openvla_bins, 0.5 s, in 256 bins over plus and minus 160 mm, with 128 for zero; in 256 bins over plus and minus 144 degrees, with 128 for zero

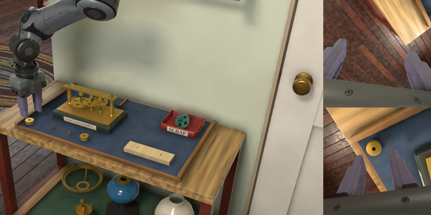R -405 8 1267, -6 87 50, 62 -36 70, 40. L -547 -222 1338, 8 90 43, 31 39 -87, 94. Base. Camera 723, 6 -87 -50

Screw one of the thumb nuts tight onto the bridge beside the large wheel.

125 131 128 133 121 134 108 128 128 128 128 128 128 255 128 128 128
